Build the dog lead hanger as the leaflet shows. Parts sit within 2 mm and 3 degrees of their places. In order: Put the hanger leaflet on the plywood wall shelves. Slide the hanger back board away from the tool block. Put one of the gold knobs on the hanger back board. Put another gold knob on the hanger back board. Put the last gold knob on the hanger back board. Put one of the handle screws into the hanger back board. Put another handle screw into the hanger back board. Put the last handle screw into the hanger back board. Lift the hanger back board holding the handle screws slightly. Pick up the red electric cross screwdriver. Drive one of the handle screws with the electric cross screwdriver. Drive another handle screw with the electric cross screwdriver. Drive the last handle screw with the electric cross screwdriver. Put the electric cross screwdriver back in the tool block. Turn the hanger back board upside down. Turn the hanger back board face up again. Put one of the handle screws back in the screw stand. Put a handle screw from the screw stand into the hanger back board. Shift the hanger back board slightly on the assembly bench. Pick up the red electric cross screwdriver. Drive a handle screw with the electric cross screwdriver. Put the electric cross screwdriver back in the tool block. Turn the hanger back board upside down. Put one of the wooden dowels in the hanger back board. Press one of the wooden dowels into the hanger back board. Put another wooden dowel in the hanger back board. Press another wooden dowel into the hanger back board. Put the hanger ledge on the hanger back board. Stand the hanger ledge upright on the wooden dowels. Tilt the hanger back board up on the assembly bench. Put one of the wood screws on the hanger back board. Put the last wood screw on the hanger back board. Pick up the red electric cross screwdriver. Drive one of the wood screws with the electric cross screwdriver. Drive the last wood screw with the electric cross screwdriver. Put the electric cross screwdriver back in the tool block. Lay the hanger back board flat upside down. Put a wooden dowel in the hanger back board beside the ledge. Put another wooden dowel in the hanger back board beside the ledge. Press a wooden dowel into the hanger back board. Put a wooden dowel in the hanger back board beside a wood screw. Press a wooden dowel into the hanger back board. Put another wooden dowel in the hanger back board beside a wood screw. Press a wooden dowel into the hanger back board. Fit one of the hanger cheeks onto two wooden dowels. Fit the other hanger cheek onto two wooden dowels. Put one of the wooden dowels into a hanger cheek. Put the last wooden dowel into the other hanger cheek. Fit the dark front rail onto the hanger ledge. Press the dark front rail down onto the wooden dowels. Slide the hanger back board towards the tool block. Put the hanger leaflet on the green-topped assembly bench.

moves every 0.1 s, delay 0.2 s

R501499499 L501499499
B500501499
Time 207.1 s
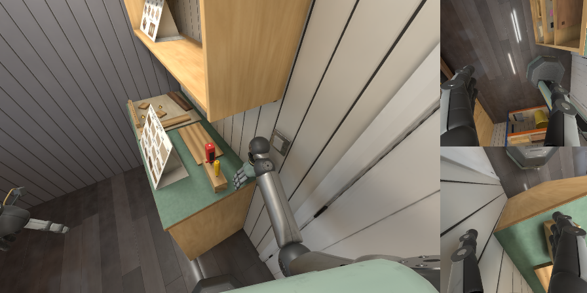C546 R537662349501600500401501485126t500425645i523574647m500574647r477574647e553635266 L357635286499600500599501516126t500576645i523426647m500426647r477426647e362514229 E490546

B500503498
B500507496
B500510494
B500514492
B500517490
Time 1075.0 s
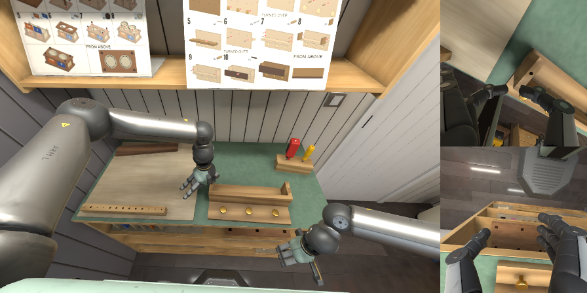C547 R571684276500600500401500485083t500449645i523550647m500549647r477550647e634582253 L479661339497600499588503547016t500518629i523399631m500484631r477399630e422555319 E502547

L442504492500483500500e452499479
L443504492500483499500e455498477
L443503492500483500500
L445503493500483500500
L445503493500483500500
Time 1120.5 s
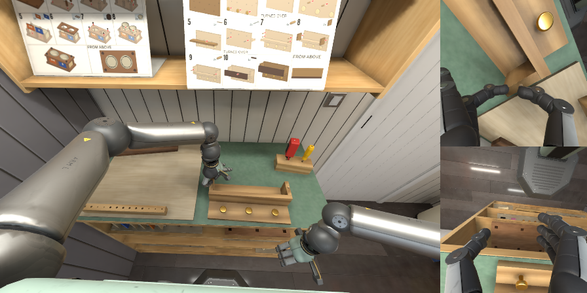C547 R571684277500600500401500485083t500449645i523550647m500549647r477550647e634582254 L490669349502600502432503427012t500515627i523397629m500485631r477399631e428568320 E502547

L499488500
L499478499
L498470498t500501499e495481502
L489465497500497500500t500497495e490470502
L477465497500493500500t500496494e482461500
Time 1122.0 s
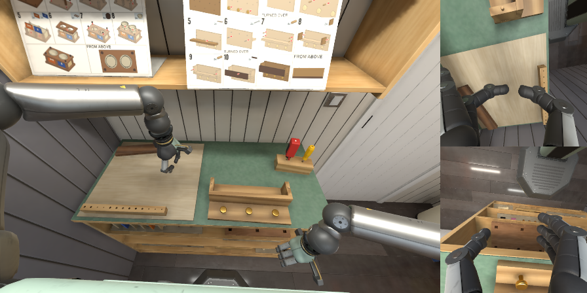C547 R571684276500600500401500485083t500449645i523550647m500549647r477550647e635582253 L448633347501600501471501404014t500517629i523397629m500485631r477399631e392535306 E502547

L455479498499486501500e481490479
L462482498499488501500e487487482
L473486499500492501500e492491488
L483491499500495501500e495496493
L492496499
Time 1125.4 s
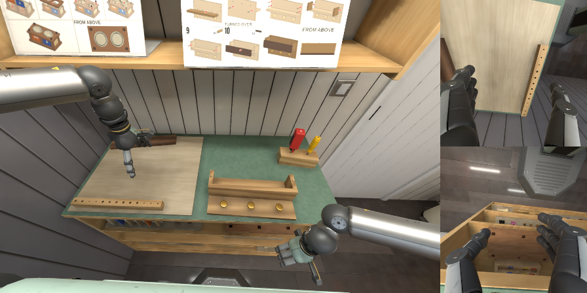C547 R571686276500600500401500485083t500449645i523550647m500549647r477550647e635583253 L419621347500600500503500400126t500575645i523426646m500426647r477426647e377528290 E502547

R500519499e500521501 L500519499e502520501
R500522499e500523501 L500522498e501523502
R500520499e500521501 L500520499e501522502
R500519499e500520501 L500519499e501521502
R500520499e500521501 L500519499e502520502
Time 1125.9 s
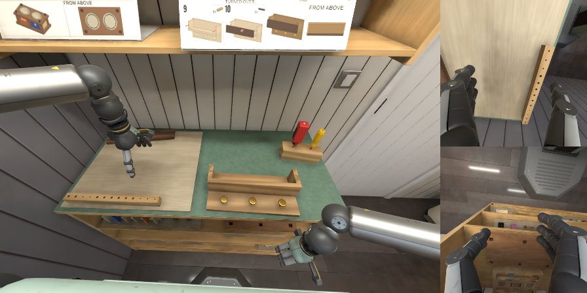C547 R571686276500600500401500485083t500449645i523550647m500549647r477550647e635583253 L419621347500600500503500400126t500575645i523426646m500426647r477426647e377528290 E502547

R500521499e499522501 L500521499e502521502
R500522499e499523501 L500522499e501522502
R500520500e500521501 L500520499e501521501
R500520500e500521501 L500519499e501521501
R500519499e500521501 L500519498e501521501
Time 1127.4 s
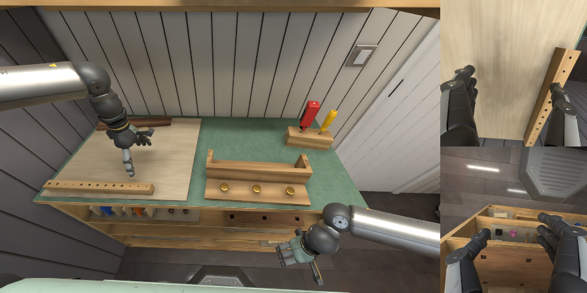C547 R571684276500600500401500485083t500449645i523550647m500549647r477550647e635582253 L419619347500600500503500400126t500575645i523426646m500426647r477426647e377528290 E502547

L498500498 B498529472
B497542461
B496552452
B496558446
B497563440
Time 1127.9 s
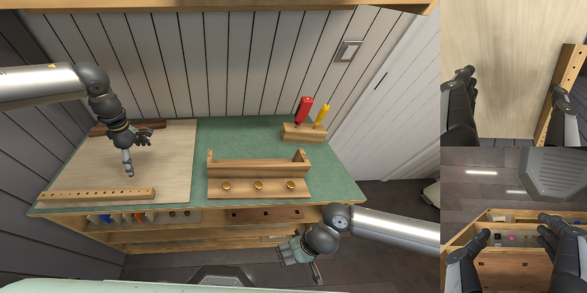C547 R570684276500600500401500485083t500449645i523550647m500549647r477550647e636582256 L418619347500600500503500400126t500575645i523426646m500426647r477426647e377528288 E502547

B497564438
B496561440
B496556446
B497550452
B498539462
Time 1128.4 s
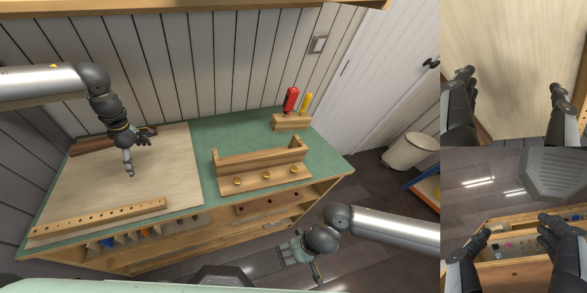C547 R572684276500600500401500485083t500449645i523550647m500549647r477550647e638582257 L419620347501600500503500400126t500575645i523426646m500426647r477426647e379528288 E502547

B498528473
B498515485
hold
hold
hold
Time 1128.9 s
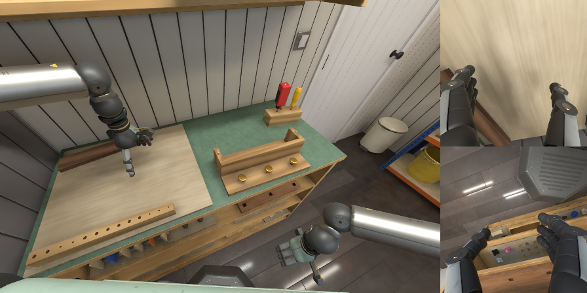C547 R572684276500600500401500485083t500449645i523550647m500549647r477550647e636582253 L419620347501600500503500400126t500575645i523426646m500426647r477426647e379528290 E502547

hold
hold
hold
hold
hold
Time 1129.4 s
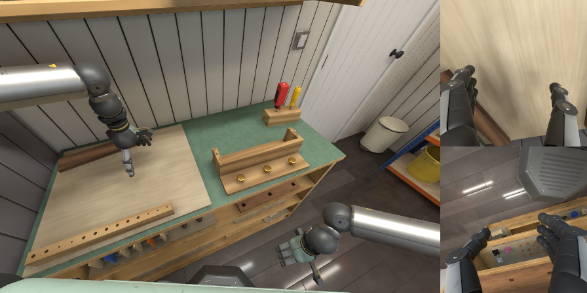C547 R571684276500600500401500485083t500449645i523550647m500549647r477550647e635582253 L419620347500600500503500400126t500575645i523426646m500426647r477426647e377528290 E502547

hold
L490500503500497500500t500496500i500504500m500503500r500504500
L478501507500494500500t500493500i500507500m500507500r500507500
L468502511501491500500t500490500i500510500m500510500r500510500
L462502514501488500500t500489500i500510500m500510500r500510500
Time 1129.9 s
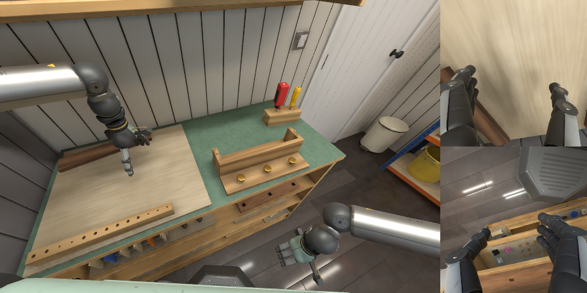C547 R571684276500600500401500485083t500449645i523550647m500549647r477550647e635582253 L417620347500600500505500400126t500574645i523427647m500427647r477427647e376528290 E502547

L457503516501487500500t500491500i500511500m500510500r500511500
L455503517501487501500t500493500i500511500m500510500r500511500e499503500
L456503516501487501500t500494500i500504500m500510500r500509500e502501503
L457502517501486501500t500494500i500504500m500504500r500504500
L457503517501486501500t500494500i500503500m500503500r500503500
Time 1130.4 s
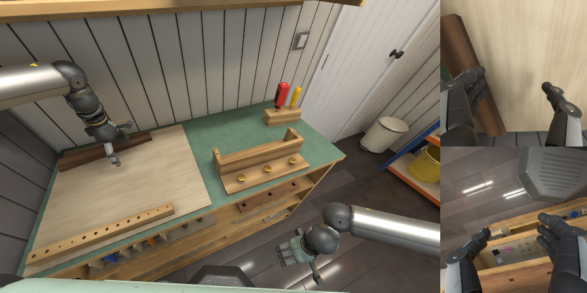C547 R571684276500600500401500485083t500449645i523550647m500549647r477550647e635582253 L394622356500600501528501404098t500560646i523445647m500444647r477445647e374531288 E502547

L457504519501487501500t500494501i500507500m500505500r500505500
L464506520501491500500t500503500i500501500m500501500r500500499
L474507521501494500500t500501499i500501500r500500499
L485506519501497501500t500499499m500500499r500500499
L492504514t500482499i500509500m500509500r500509500
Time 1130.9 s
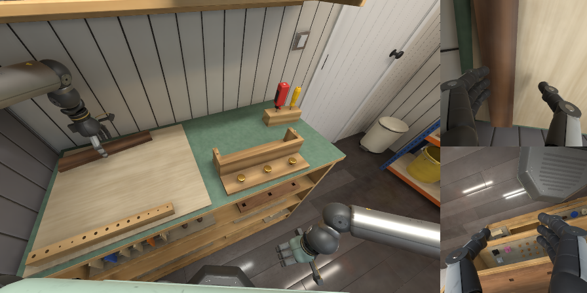C547 R571684276500600500401500485083t500449645i523550647m500549647r477550647e635582253 L373624367500600502548501412088t500555646i523449647m500450647r477449647e378534293 E502547

L497501506t500498500i500499500m500500499r500500501
Lt500501500i500498500m500498500
L500499499r500496500
hold
hold
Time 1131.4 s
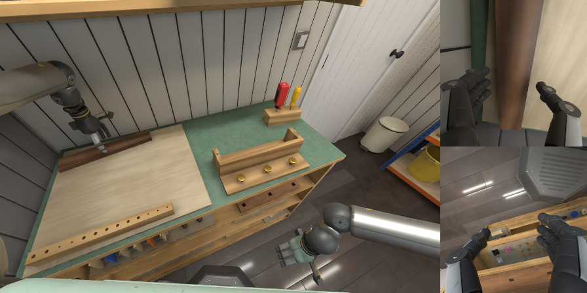C547 R571684276500600500401500485083t500449645i523550647m500549647r477550647e635582253 L369626372499600502550502413083t500551646i523450647m500451646r477450647e384537299 E502547

hold
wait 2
L501506499500499500500
L502513500
L502515500500499500500
L501513499
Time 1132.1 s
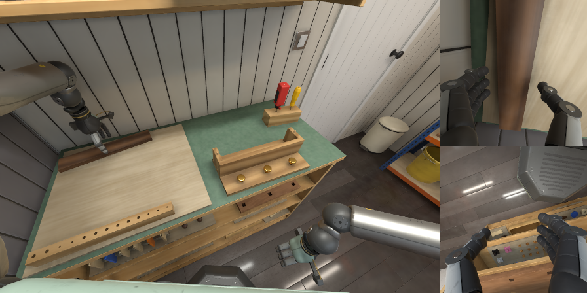C547 R571684276500600500401500485083t500449645i523550647m500549647r477550647e635582253 L369626372499600502550503413086t500553645i523449647m500449647r477449647e384538300 E502547

L501510499
L500508499
L500504499
hold
hold
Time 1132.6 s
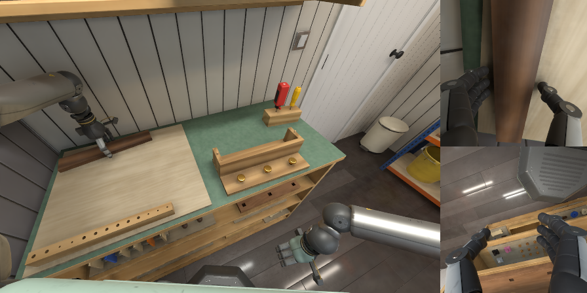C547 R571684276500600500401500485083t500449645i523550647m500549647r477550647e635582253 L370634373499600502551502414086t500553645i523449647m500449647r477449647e385541301 E502547

hold
hold
L501499498
hold
L501499499
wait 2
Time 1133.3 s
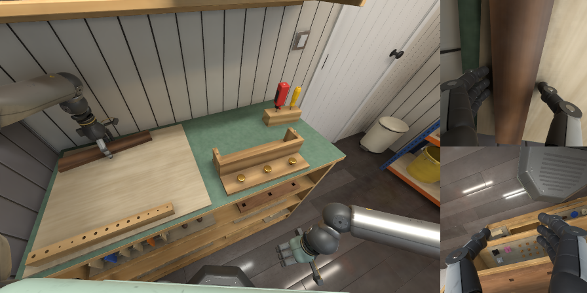C547 R571684276500600500401500485083t500449645i523550647m500549647r477550647e635582253 L370635373499600502551502414086t500553645i523449647m500449647r477449647e384542301 E502547

hold
Lt500495500i500503500m500504500r500504500
Lt500493500i500505500m500505500r500505500
Lt500494500m500505500r500505500
Lt500497500i500505500m500505500r500505500
Li500505500m500505500r500505500
Li500505500m500505500r500505500
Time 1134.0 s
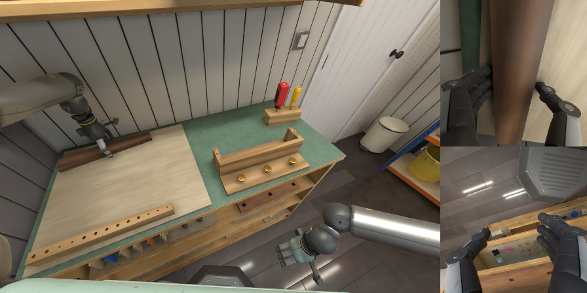C547 R571684276500600500401500485083t500449645i523550647m500549647r477550647e635582253 L370635373499600502551502414077t500548645i523453647m500453646r477453647e384542301 E502547

Lt500498500i500505500m500505500r500505500
Lt500497500i500505500m500505500r500505500
Lt500496500i500505500m500505500r500505500
Lt500496500i500505500m500501500r500505500
Li500502500m500502500r500502500
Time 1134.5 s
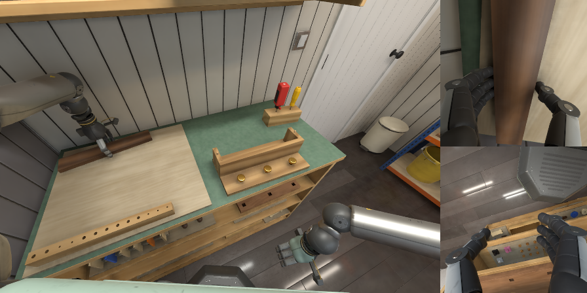C547 R571684276500600500401500485083t500449645i523550647m500549647r477550647e635582253 L370635373499600502551502414069t500546645i523459647m500460647r477460647e385542301 E502547

Lt500485498i500507499m500507499r500507499
Lt500474495i500512498m500513498r500512498
Lt500471494i500514498m500514498r500514498
Lt500471494i500516498m500516498r500516498
Lt500471494
L501495498
L501490497e501491499
L502485494e497488495
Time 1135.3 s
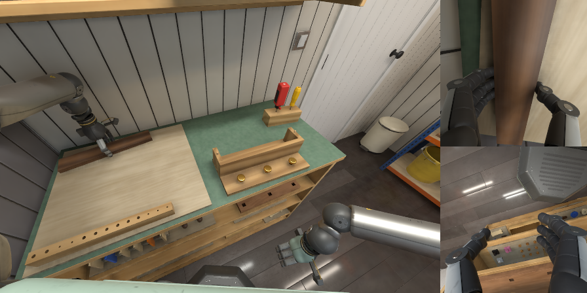C547 R571684276500600500401500485083t500449645i523550647m500549647r477550647e635582253 L370635373499600502551503414064t500544645i523462647m500462646r477462647e384542301 E502547

L505480490
L509480487500503500500
L513482485500507500500
L517487487500512500500
L519492489499515500500
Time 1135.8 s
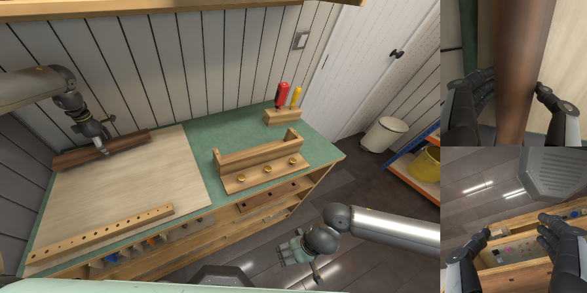C547 R571684276500600500401500485083t500449645i523550647m500549647r477550647e635582253 L372627368499600502548503412064t500544645i523462647m500462647r477462647e381536296 E502547

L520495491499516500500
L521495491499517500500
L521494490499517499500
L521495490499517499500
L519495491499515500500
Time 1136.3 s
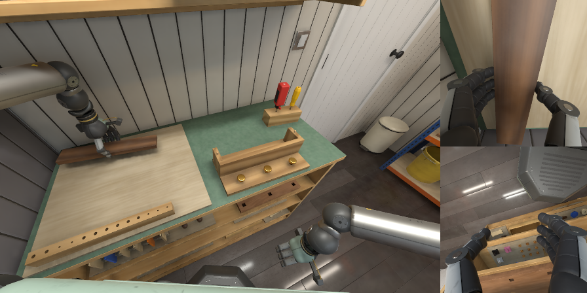C547 R571684276500600500401500485083t500449645i523550647m500549647r477550647e635582253 L383624363499600501521502402064t500544645i523462647m500462647r477462647e377532291 E502547

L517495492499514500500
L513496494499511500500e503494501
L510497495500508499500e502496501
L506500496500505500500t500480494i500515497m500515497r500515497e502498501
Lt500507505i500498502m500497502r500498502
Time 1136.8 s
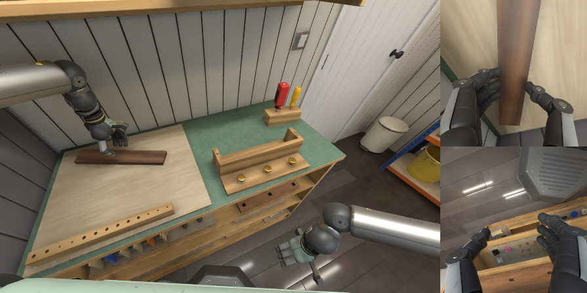C547 R571684276500600500401500485083t500449645i523550647m500549647r477550647e635582253 L391623360500600500496500400031t500523641i523474645m500474645r477474645e377530291 E502547

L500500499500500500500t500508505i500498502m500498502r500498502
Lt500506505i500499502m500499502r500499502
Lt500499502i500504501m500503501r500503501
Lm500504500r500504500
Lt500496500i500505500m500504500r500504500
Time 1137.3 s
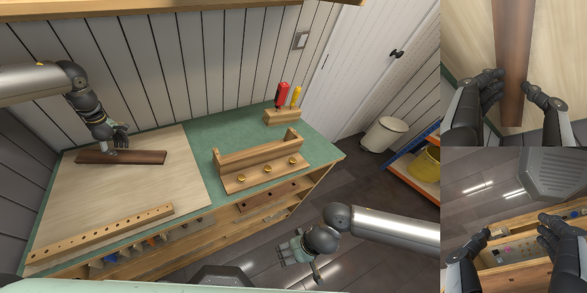C547 R571684276500600500401500485083t500449645i523550647m500549647r477550647e635582253 L392623359500600500493500400027t500522644i523477646m500477646r477477646e377529290 E502547

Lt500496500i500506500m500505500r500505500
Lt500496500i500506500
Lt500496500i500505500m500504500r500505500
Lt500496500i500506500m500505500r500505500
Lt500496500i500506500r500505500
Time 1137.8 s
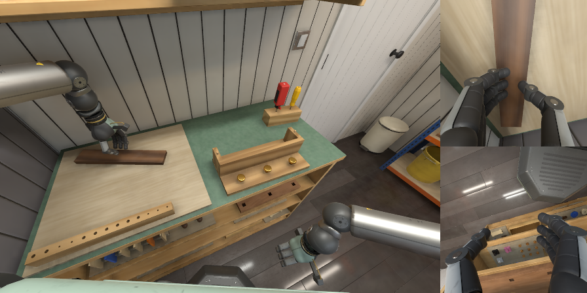C547 R571684276500600500401500485083t500449645i523550647m500549647r477550647e635582253 L392623359500600500493500400015t500516645i523486647m500484646r477484646e377529290 E502547

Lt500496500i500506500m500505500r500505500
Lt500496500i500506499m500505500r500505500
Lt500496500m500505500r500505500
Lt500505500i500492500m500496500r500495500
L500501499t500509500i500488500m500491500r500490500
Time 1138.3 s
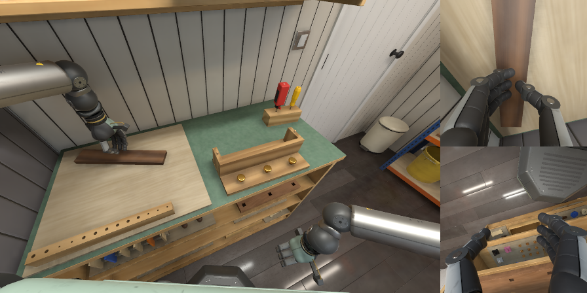C547 R571684276500600500401500485083t500449645i523550647m500549647r477550647e635582253 L392623359500600500493500400003t500511645i523494647m500490647r477491647e377529290 E502547

L499502500500499500500t500512500i500485500m500488500r500487500
L499502500t500513500i500486500m500487500r500487500
L499502500t500513500i500487500m500488500r500488500
L499502499500499500500t500513500i500488500m500488500r500488500
L499502499t500513500i500488500m500488500r500488500
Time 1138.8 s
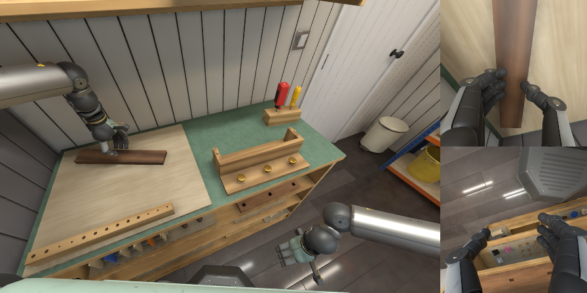C547 R571684276500600500401500485083t500449645i523550647m500549647r477550647e635582253 L392624360500600500494500400023t500521645i523480646m500480646r477480647e377530291 E502547

L500502500t500513500i500488500m500488500r500488500
L500502500501499500500t500513500i500488500m500488500r500488500
L499502500t500513500i500488500m500488500r500488500
L499502499500499500500t500513500i500488500m500488500r500488500
L499502499t500511500i500490500m500490500r500490500
